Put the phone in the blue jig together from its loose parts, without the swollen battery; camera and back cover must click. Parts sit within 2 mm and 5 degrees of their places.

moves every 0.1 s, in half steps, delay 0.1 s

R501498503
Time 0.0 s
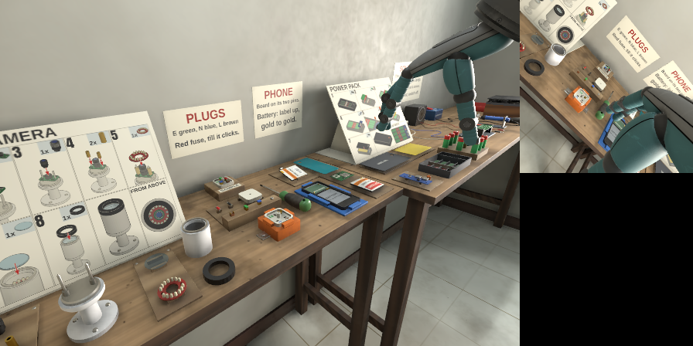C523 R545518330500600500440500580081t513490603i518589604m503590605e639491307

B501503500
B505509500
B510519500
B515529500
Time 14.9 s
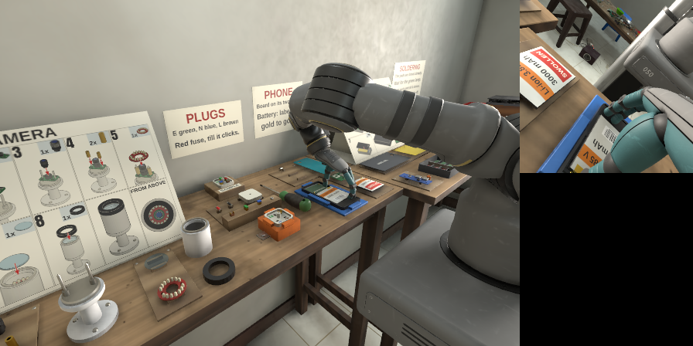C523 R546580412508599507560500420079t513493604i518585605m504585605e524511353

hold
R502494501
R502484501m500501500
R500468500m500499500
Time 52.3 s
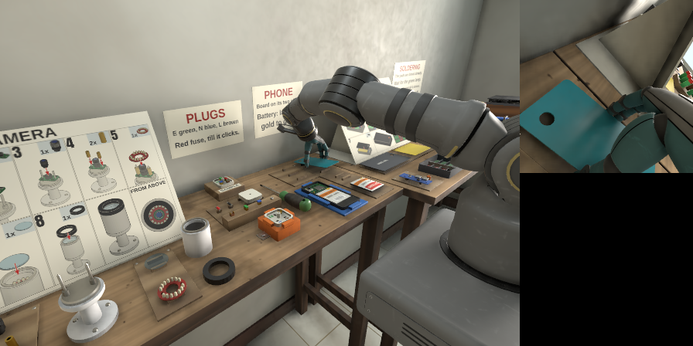C523 R540578465500600500580500560068t513500605i518582605m504580605e535513372

R500468407495502497500
R499486388496502495500e472440408
R500498382496502495500
R501502380496502495500
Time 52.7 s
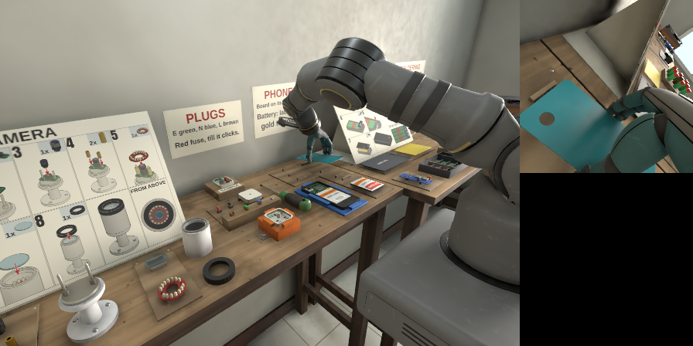C523 R540571451501600498580500559068t513500605i518582605m504580605e531502359

R501502380495502497500
R500502386495502497500i499492502m500498501
R499502393495502497500
R500506407496502495500
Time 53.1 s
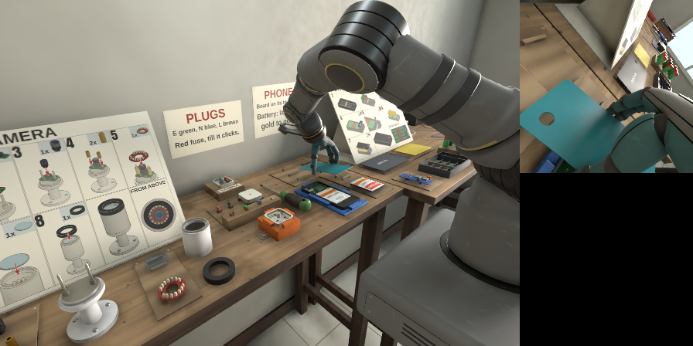C523 R540572430503600496581500559068t513500605i518582605m504580605e529494342

R501508423
R502514446
R501518464
R501514482
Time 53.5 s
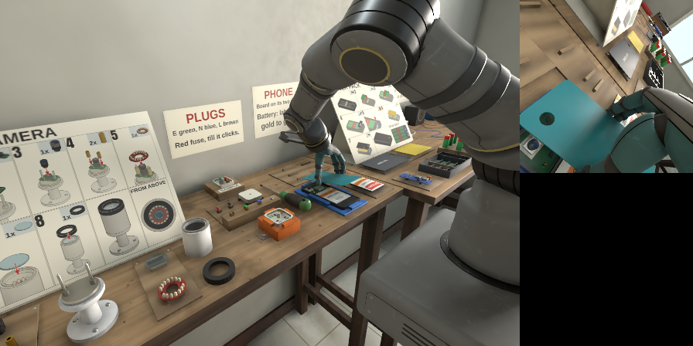C523 R540573415505600495581499558069t513500605i517582606m504581606e530492330

hold
hold
hold
R498510499506498510500e509488496
R498520495513496518500
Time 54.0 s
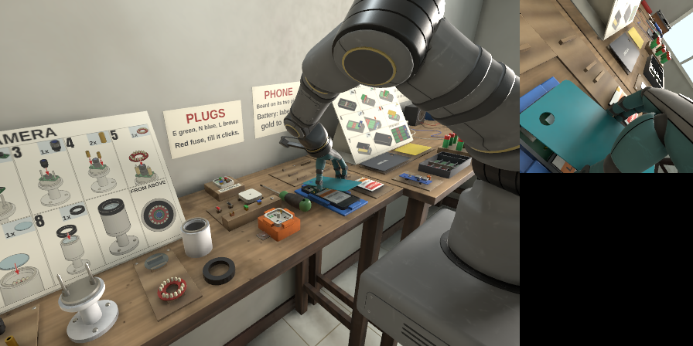C523 R540575412505600494581499558069t513500605i517582606m504581606e529492329

R497524494514496517500
R500522496509498509500
R500514500
hold
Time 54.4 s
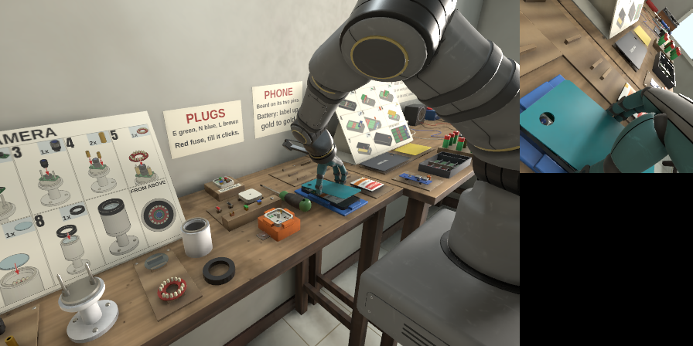C523 R539579412497600501580502560069t513500605i517582606m504581606e531490327

hold
hold
Rt500505501i500495501m500499500
Rt500501500i500499500m500499500
Rt500499500i500501500m500501500
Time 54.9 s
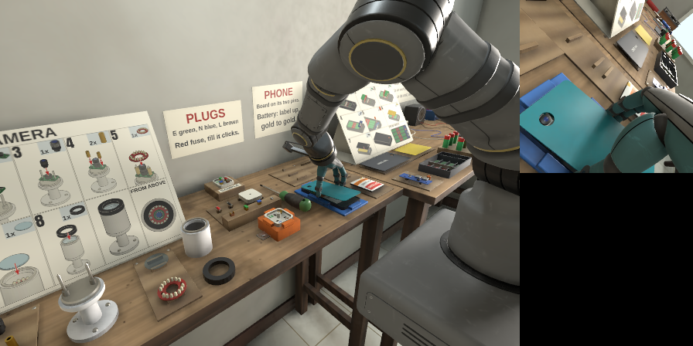C523 R539579412496600501580502560070t513499605i517582606m504581606e530491327

Rt500499500i500502500m500502500
Rt500498500i500502500m500503500
Rt500498500i500502499m500504500
Rt500492499i500503499m500508500
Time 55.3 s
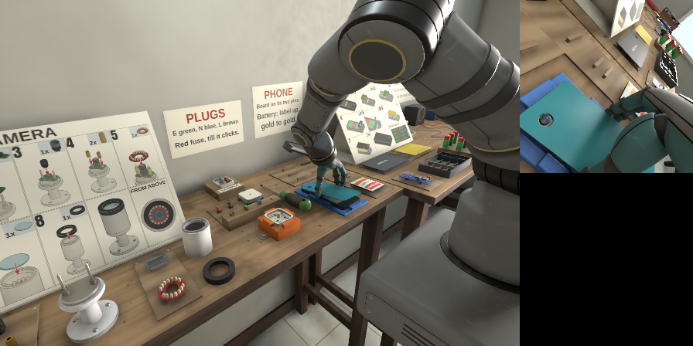C523 R539579412496600501580502560074t513497605i517585606m503583606e530491327

Rm500509500
Ri500504499m500507499
Rm500503499
Ri501502499m500499500
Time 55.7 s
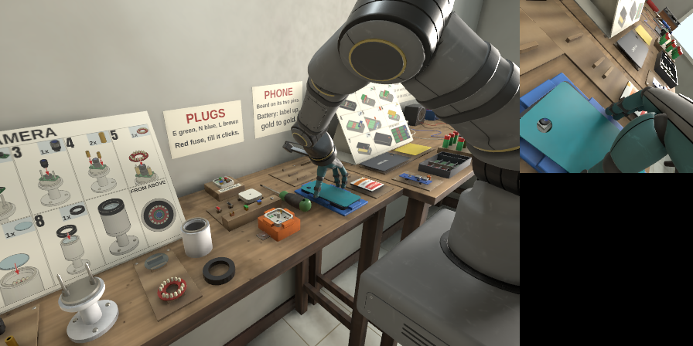C523 R539579412496600501580502560081t513490603i517587605m503592605e530491327

Rm500498500
Rm500498500
Ri500501500
hold
hold
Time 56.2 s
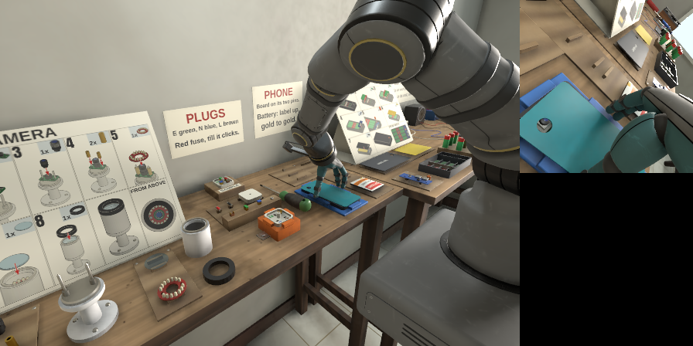C523 R539579412496600501580502560081t513489603i518589604m503590605e530491327

hold
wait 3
R500494500501500498500
R500482500504500497500
R498476499510500490500
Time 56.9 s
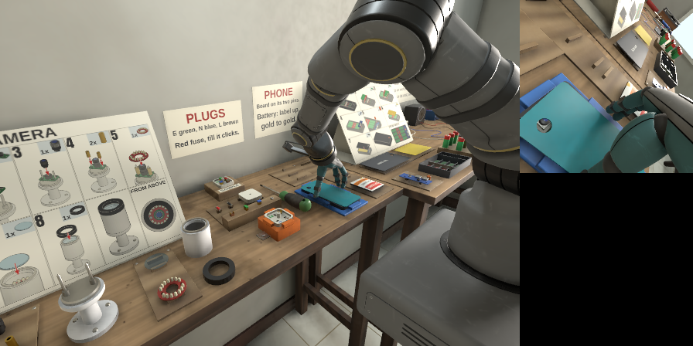C523 R539579411497600502580502560081t513489603i518589604m503590605e530491327

R499474497517502482500
R498478495523502474500
R499480493527502471500
R501484494524500477500
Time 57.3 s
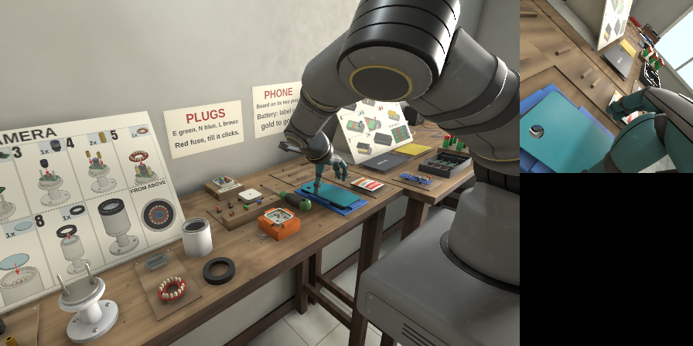C523 R539575411508599512580486558081t513489603i518589604m503590605e528495320

R500490496515500485500
hold
hold
hold
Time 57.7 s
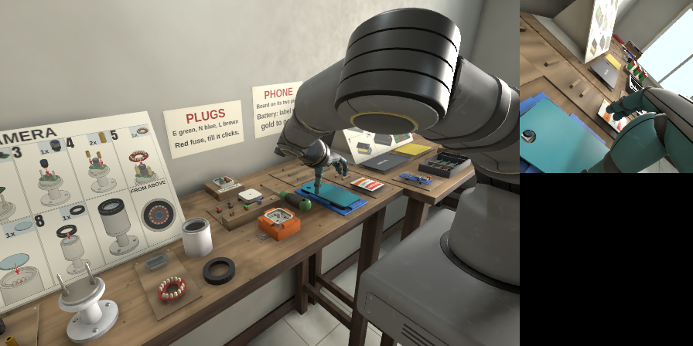C523 R539573410517596521578474557081t513489603i518589604m503590605e526502314

Rt504502501i500502499
Rt526518502i501510495m500507499
Rt546544492i502519490m500518496
Rt545566475i504528480m500527490
Rt516575461i503522483m500525487
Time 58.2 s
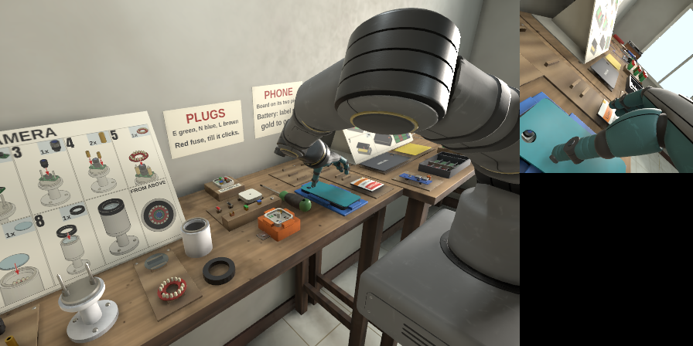C523 R539573410517596521578474557079t540506605i519596601m503598604e526502314

Rt488559466i502512489m500520485
Ri501506494m500511491
Rt487512493i500500499m500504496
Rt495497503i495483513m500486510
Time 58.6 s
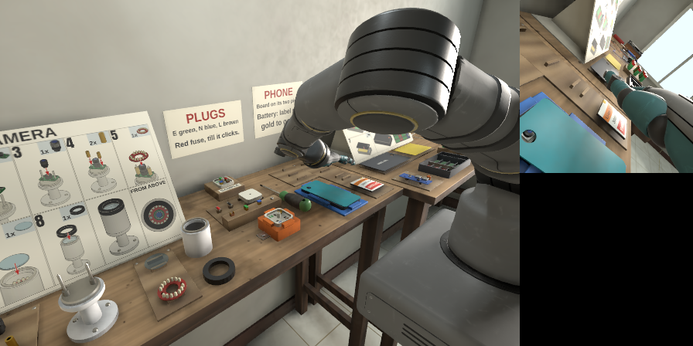C523 R539573410517596521578474557025t551584564i522616586m503627588e526502314

Rt495483510i493454522m500441516
Rt487471510i494436515m501416489
Rt477464502i498444504m502431465
Rt477468495i500467497
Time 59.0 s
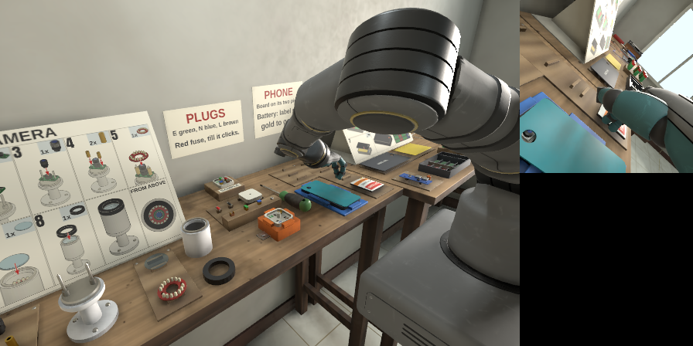C523 R539573410517596521578474557000t539565574i514563608m504553594e526502314

Rt484479494i501486497
Rt491489497i500496499m500498494
Rt496497499i500497499m500500495
R496502507504500493500t498498499
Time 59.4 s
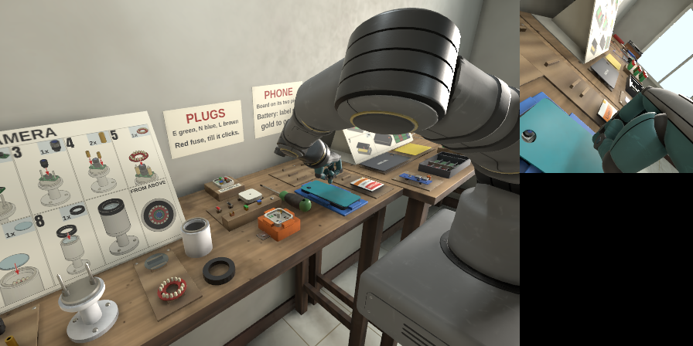C523 R539573410517596521578474557000t520538569i514542605m505536566e526502314

R484508517512500482500
R472516526521502470500t499499499i500501500e469576506
R465522531526502464500e469582515
R469526529523502469500i500501501e477560526
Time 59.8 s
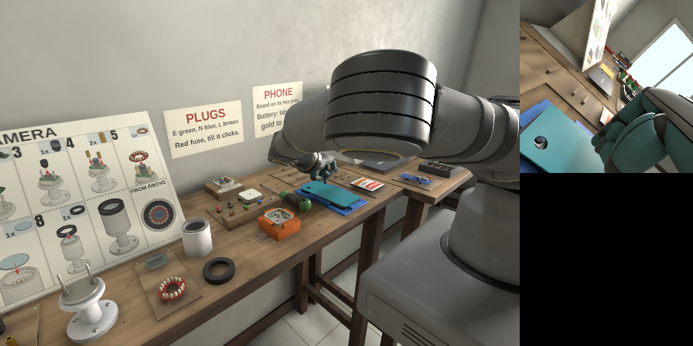C523 R537574413528592528575461554000t518537568i515539604m505536563e523509314

R477530522514500483500e486532531
R488528514e493510526
R496520507e498498517
R502512505e499498511
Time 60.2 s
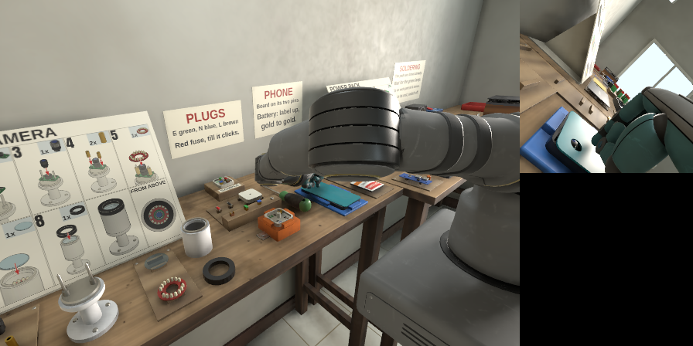C523 R533579417538586535570449549000t518537568i515540604m505536563e520517319

R504506509e499498511
R507504513e499498511
R508504515e499500511
R509504514e499502506
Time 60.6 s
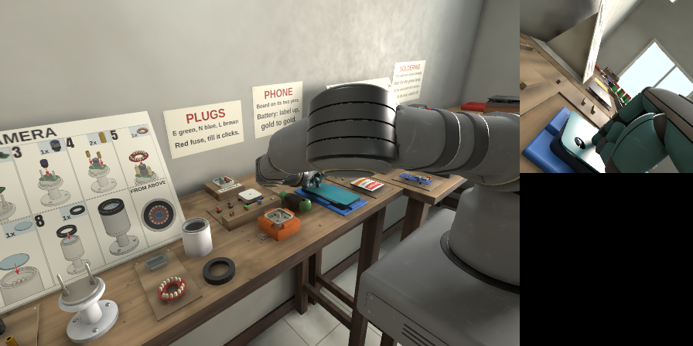C523 R533579418538586536570449549000t518537568i515539604m505536563e519516321

Re499502506
R505500507
R503492504i499502501
R504480500497500505500
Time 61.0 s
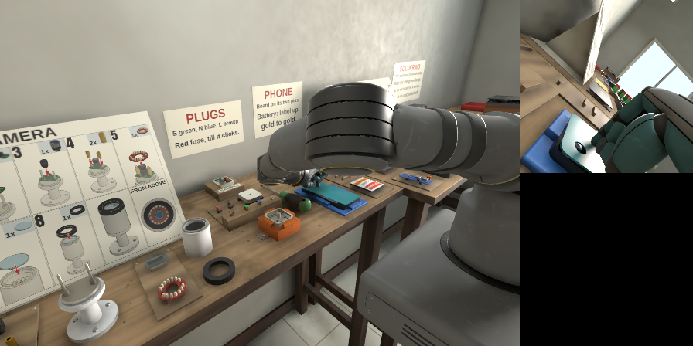C523 R534579419537586535570449550000t518537568i515538604m505536563e519516321

R508468493491500513500
R517466482484498521500
R526472469480498525500
R530484462481498526500
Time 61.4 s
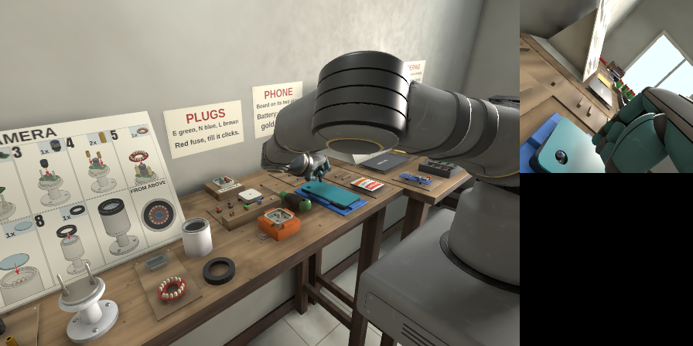C523 R535575418532589532573456552000t518537568i514541605m505536563e521509321

R528490461482500525500
R520494472486500517500
R510496485
hold
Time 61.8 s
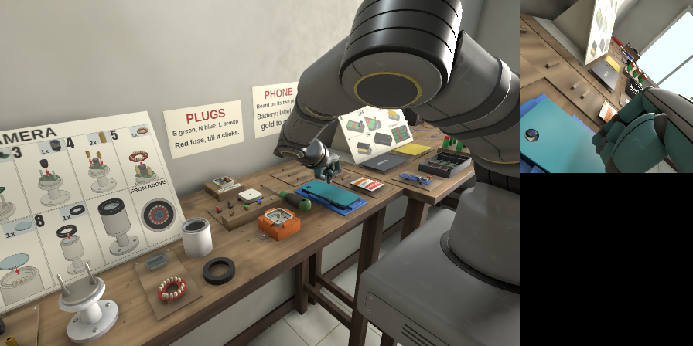C523 R539573411517596521578474557000t518537568i514541605m505536563e528496318

hold
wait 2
R522502498
R544506494501500498500
R571512491
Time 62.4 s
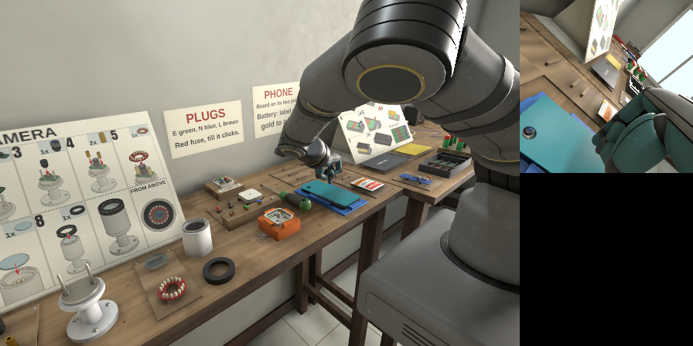C523 R540573410517596521578474557000t518537568i514541605m505536563e529495318

R582516487504500497500
R579522488
R565528489502500496500
R540532494
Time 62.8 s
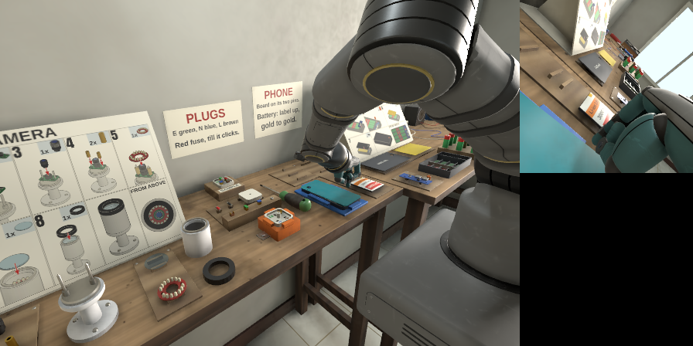C523 R553576408518596522578472557000t518537568i514541605m505536563e529495316

R517532498
R503522499
R496512498
R495502497
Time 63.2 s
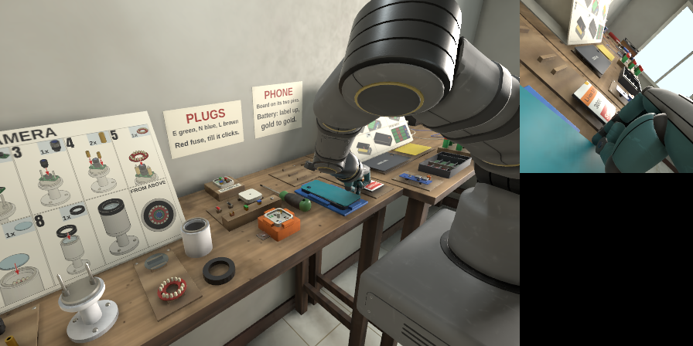C523 R558581407519596522577471556000t518537568i514541605m505536563e527498316

R492500493
R492500493
R492500493
hold
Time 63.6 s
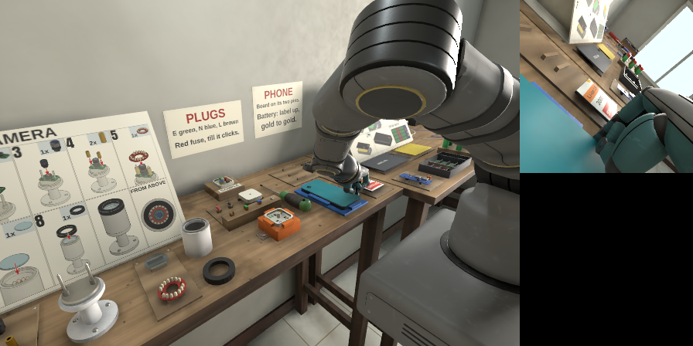C523 R557581406519596522577471556000t518537568i514541605m505536563e527498315

hold
R503498504
R506494506i500498499
R506480506
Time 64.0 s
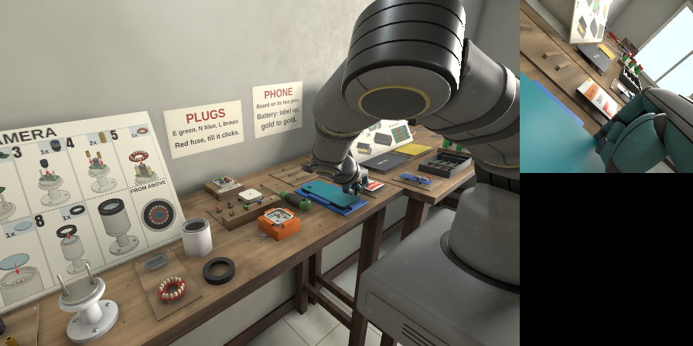C523 R556581406519596522577471556000t518537568i514542605m505536563e527498315

R497468505
R473468508
R445478514
R417490519i500501501
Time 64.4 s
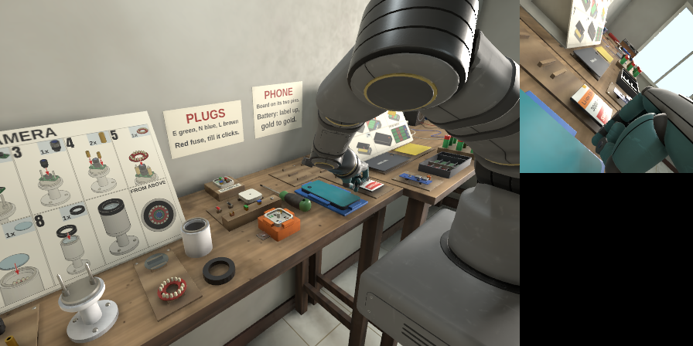C523 R555577406519596522577472557000t518537568i515539604m505536563e529496314

R401498524
R395502525
R399504523
R412502521e483524527
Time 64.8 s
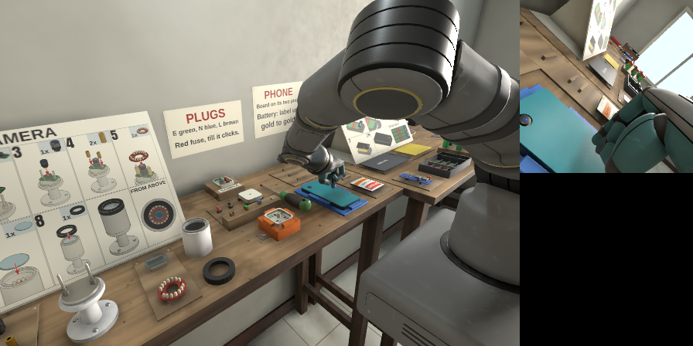C523 R539576410519596522577471556000t518537568i515541605m505536563e526499317

R424502518e486520526
R440502515e489516524
R455502512502500501500e491516518
R474500506
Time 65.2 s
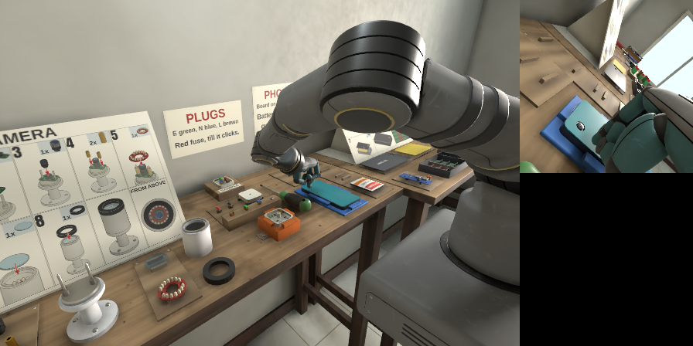C523 R525576413519596522577471556000t518537568i515541605m505536563e523503321

R489500503
hold
hold
hold
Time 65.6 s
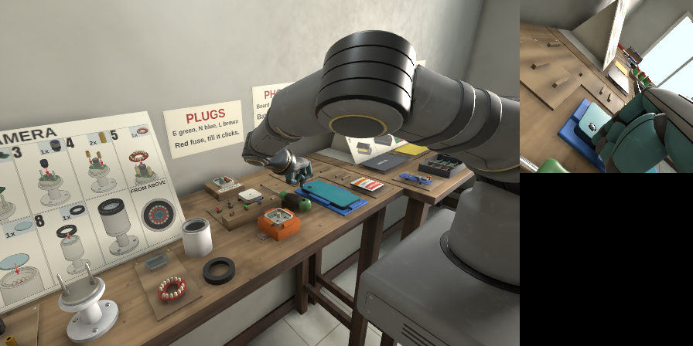C523 R521577414519595523578471556000t518537568i515541605m505536563e523505322

R524498497
R549496493497500501500
R575496488496500503500
R583496486495500504500
R576496486
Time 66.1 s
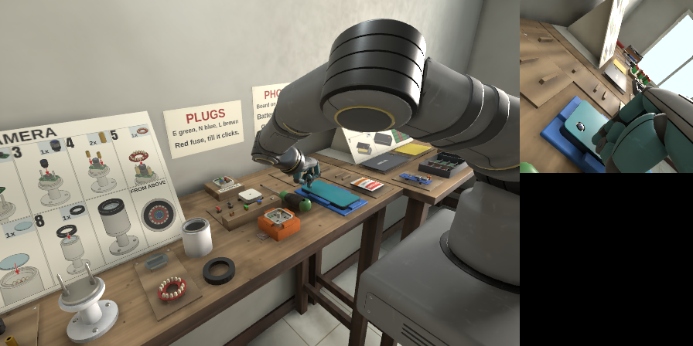C523 R528576413519596522578472556000t518537568i515541605m505536563e524502320

R561496488
R537498495499500502500
hold
hold
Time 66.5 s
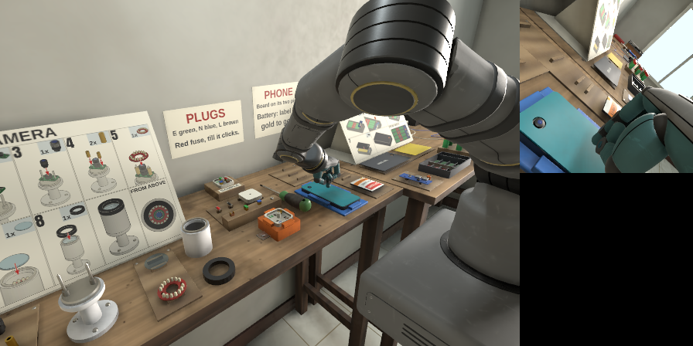C523 R539576410517596521578474557000t518537568i515541605m505536563e527498318

hold
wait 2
R502506501
R503514504
R503520504
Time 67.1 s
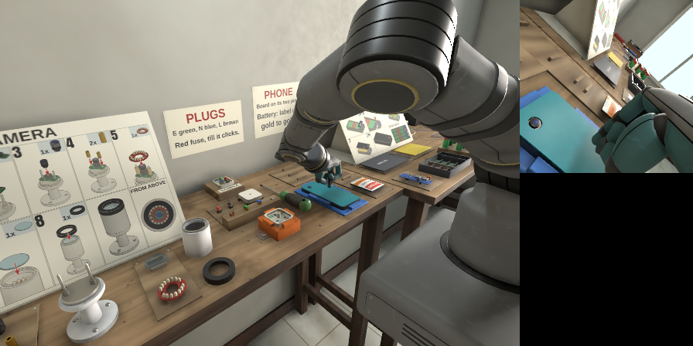C523 R539576410516596521578475557000t518537568i515541605m505536563e527498318

R503518504
R501514503
R502512501
R500512500
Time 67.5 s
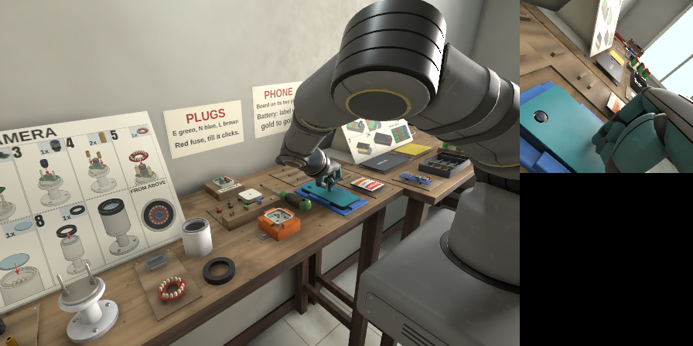C523 R540579411517596521578475557000t518537568i515541605m505536563e526499319

R500514500
R500518500
R502522501i500499500
R501522503498500499500
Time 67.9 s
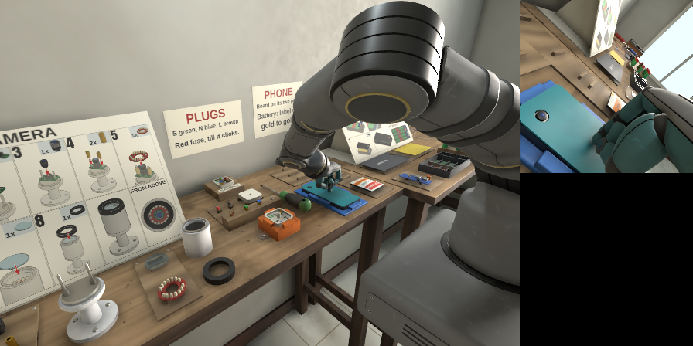C523 R540580411517596521578474557000t518537568i515541605m505536563e525500318

hold
R499520502
Ri499501500
hold
R502516501
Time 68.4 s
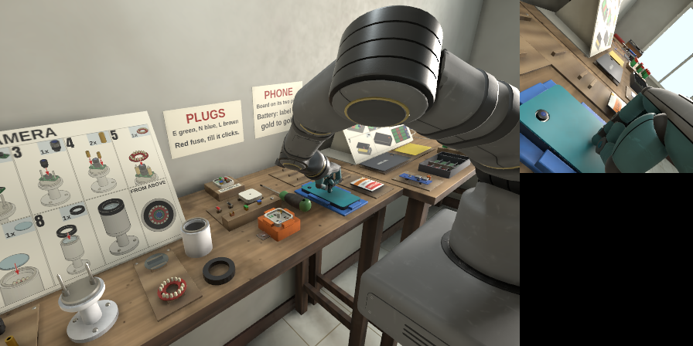C523 R540580411517596522578473556000t518537568i515540605m505536563e525501318

R500500500e504490505
R500480500e512478499
R500452500i499502501e522464493
R502426501i500502501e527456487
R502418501i500501501e531454485
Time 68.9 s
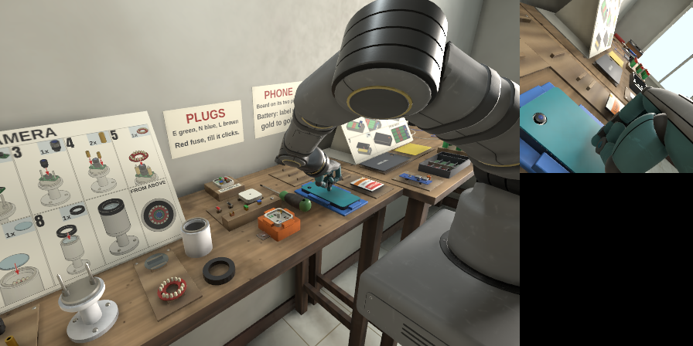C523 R540577411517596521578474557000t518537568i515539604m505536563e527498318

R502422501
R500432500
R500444500
R500464500
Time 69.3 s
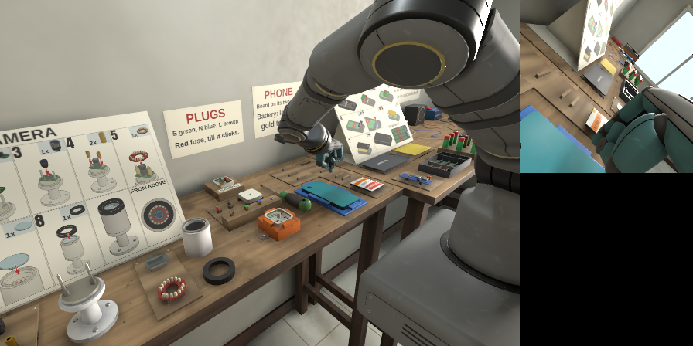C523 R540563410517596521578474557000t518537568i515540604m505536563e532491316

hold
hold
hold
hold
hold
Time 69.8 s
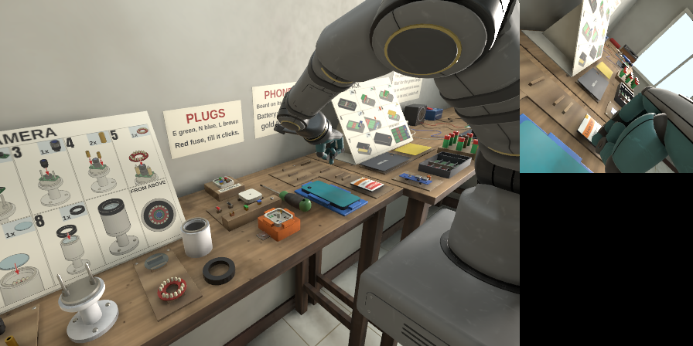C523 R540559410517596521578474557000t518537568i515540604m505536563e534489315

hold
R501502503
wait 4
Rt499501506i499507502m500500503
Rt498493524i499523504m499504519
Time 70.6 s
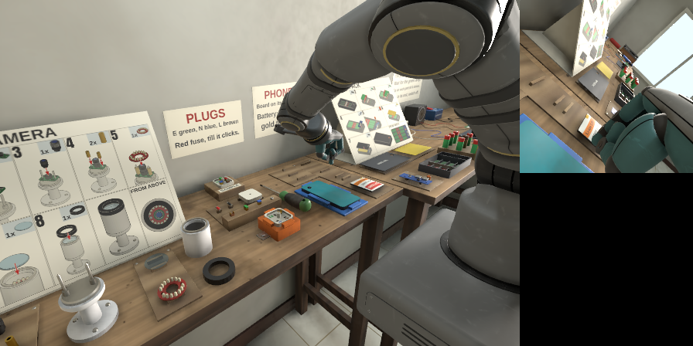C523 R540559410517596521578474557000t518537568i515540605m505536563e534489315

Rt496473536i501538502m498524537
Rt496457529i501538498m499544537
Rt497461513i501527496m500544522
Rt499475500i502514497m500528506
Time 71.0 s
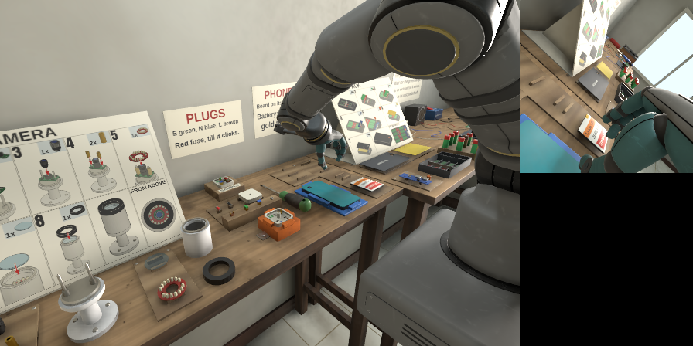C523 R540559410517596521578474557054t514506605i515580607m504566604e534489315

Ri503506498m500516500
hold
hold
hold
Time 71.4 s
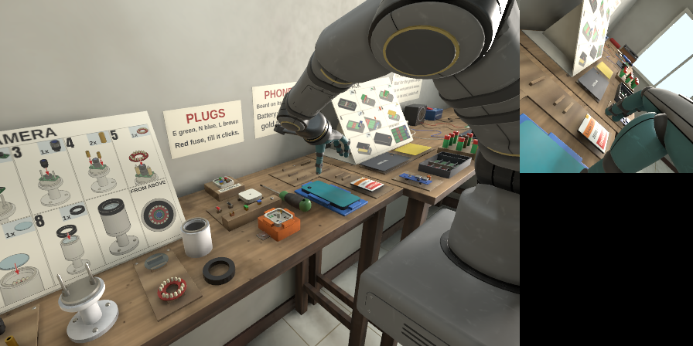C523 R540559410517596521578474557081t513490603i517586605m504589606e534489315

hold
hold
hold
hold
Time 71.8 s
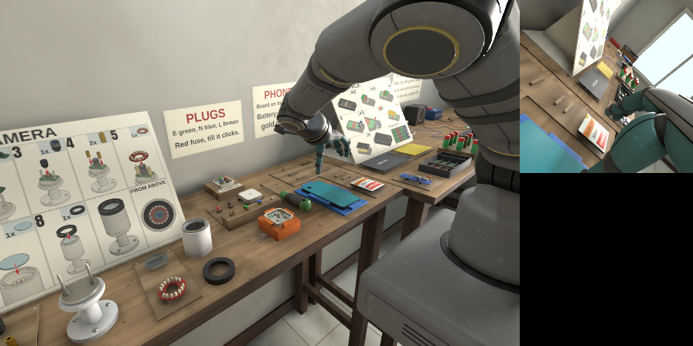C523 R540559410517596521578474557081t513490603i518586605m504590605e534489315

hold
hold
hold
hold
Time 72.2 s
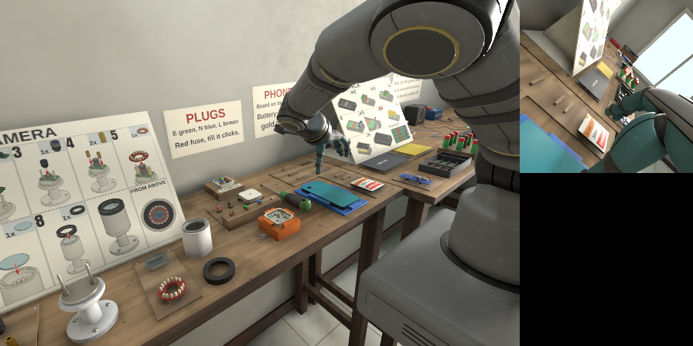C523 R540559410517596521578474557081t513490603i518586605m504590605e534489315

done
